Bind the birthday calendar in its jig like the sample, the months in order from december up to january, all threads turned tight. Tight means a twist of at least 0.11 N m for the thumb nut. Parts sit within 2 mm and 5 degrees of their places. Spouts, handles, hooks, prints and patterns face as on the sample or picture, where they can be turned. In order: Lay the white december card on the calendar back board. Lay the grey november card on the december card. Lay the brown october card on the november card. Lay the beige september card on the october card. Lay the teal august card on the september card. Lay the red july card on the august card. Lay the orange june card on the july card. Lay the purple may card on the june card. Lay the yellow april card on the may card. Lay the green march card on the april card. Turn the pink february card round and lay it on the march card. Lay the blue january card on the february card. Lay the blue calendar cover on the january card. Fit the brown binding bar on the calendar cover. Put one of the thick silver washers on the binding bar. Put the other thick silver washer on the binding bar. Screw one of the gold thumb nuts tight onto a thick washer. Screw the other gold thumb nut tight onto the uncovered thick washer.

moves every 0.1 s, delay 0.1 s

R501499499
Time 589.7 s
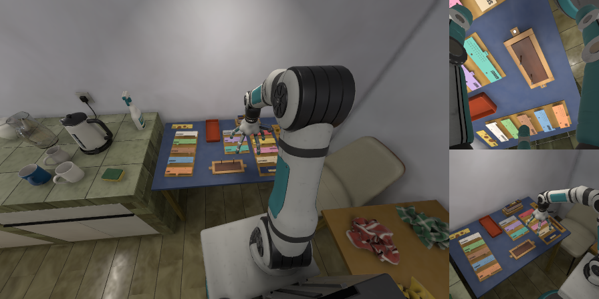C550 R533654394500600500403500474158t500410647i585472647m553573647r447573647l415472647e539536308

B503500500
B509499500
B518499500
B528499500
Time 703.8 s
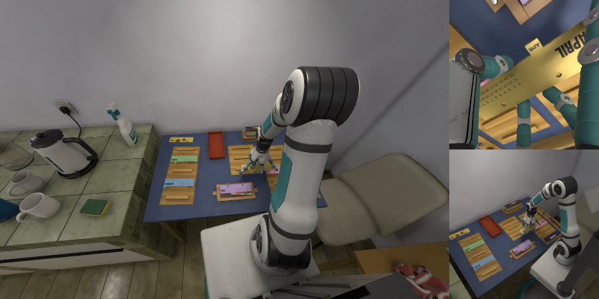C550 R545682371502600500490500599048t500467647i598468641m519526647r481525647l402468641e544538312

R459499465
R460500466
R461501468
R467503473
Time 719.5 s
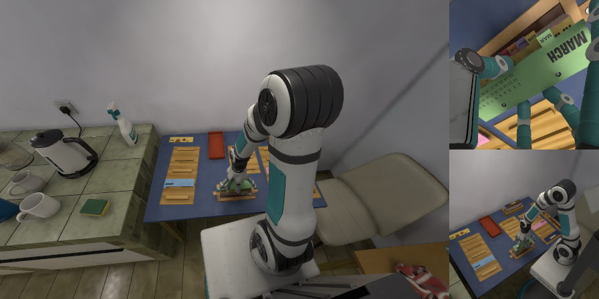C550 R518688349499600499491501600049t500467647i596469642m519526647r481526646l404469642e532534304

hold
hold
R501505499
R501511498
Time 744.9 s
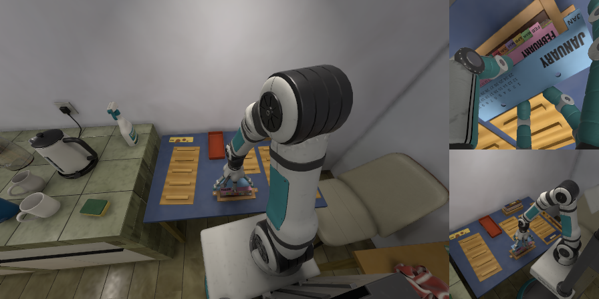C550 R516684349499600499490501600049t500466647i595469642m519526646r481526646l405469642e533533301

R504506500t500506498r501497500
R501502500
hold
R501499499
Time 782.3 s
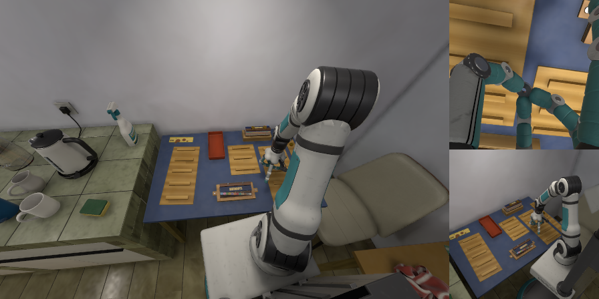C550 R563682372501600501425500566012t500486632i596469642m508511632r492511632l397466638e551538312

R455499481499518501500
R455499482500518501500
R455500482500519501500
R455500481500519501500
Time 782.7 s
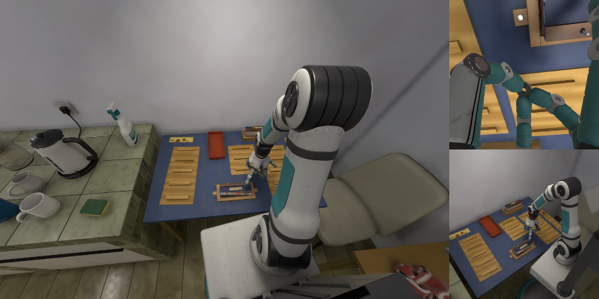C550 R541682363501600501450500586012t500486632i596469642m508511632r492511632l397466638e541534305

R455499482500519501500
R455499482500519501500
R455500482500519501500
R458501483500517501500
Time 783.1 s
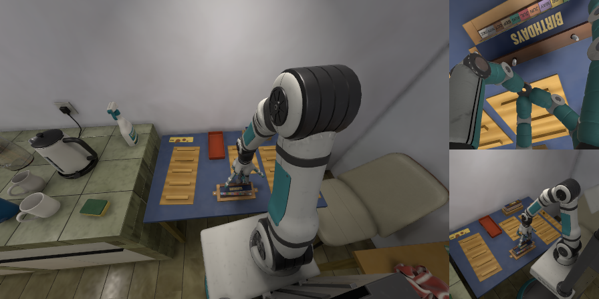C550 R523682355501600501473499596012t500486632i596469642m508511632r492511632l397466638e536533302

R465504486500514501500
R475507490500509501500
R487508495t500504497
R496506498
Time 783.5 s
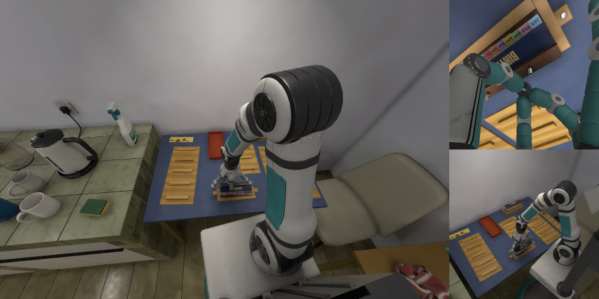C550 R509684350501600501490499599012t500486632i596469642m508511632r492511632l397466638e529534302

hold
R501500500500500501500
hold
hold
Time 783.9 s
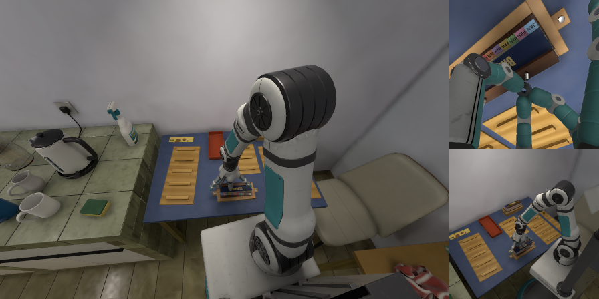C550 R509685350500600501490499600012t500486632i596469642m508511632r492511632l397466638e529534303

R502500500492500500500
R503501501484500499500
R502502502482500499500
R501501502484500499500
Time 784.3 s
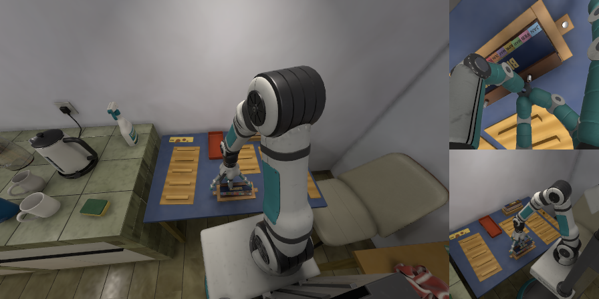C550 R509686350501599486490514598012t500486632i596469642m508511632r492511632l397466638e528536307

R501500500490500500500
hold
hold
hold
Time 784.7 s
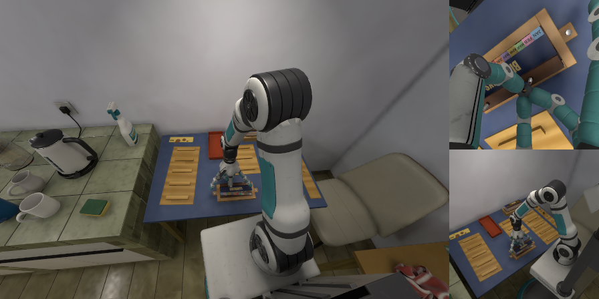C550 R509686350502597474490526596012t500486632i596469642m508511632r492511632l397466638e527540314

hold
hold
R502500500
R504500500
Rm499499500
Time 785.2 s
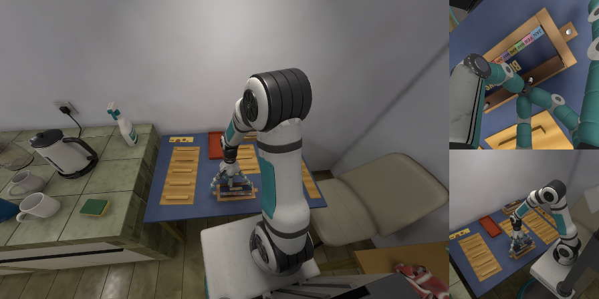C550 R510686350502597474490526596012t500486632i596469642m508511632r492511632l397466638e527540314

hold
R501499500500500499500
hold
R499501499
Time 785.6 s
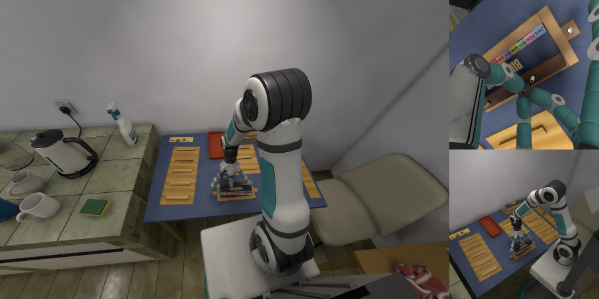C550 R510686350503597474491526596012t500486632i596469642m508512633r492511632l397466638e527540314

R497503498
R496504498
R496504499
R497503499
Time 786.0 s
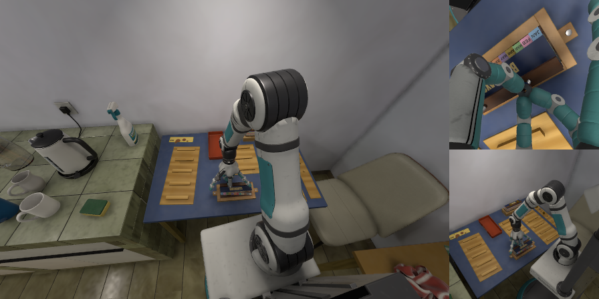C550 R509688350503597474491526596012t500486632i596469642m508512633r492511632l397466638e526541315

hold
hold
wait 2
R501501499499499500500
R501503499
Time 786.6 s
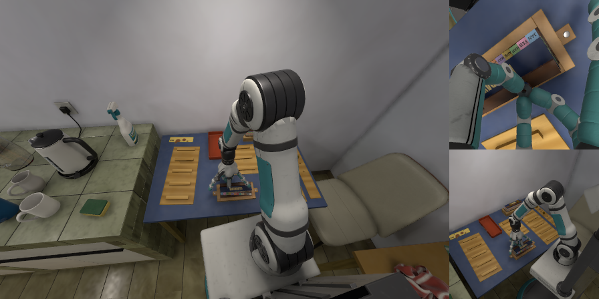C550 R508689350503597474491526596012t500486632i596469642m508512633r492511632l397466638e525541316

R501505500500500500500
R502506499
R502506499m499497498r501499500
R501505499
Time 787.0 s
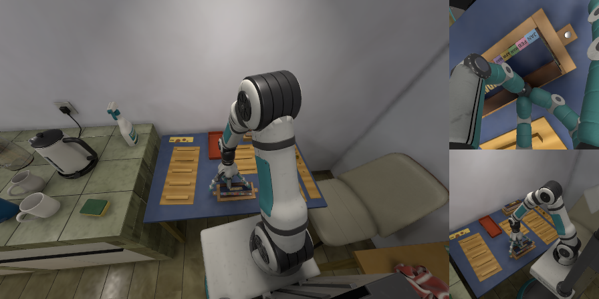C550 R508691349503596473490527596012t500486632i596469642m508512633r492511632l397466638e524543318

hold
R501501499
hold
hold
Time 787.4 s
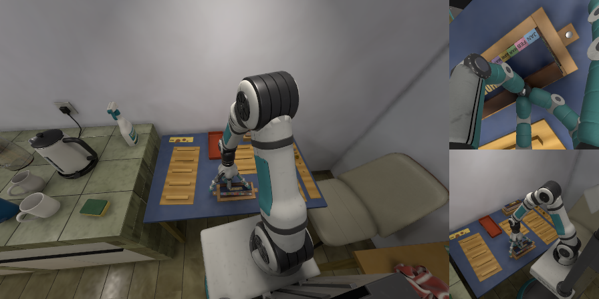C550 R508692350503596474490527596011t500486632i596469642m508511632r492511632l397466638e524543319

Rt500503498m499499500r501500500
Rt500501499
Rt500499500m500501500r500501500
Rm501501500r499501500
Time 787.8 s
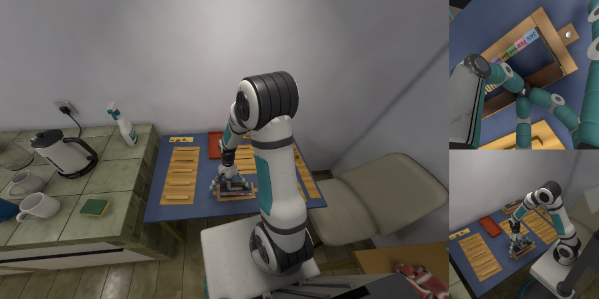C550 R508692350503596474490527596011t500486633i596469642m508511632r492510632l397466638e524544319

Rt500499499m501502500
Rr499502501
Rt500497500m503503501r497504501
Rt500494500i506498497m505507501r494508501l497499497
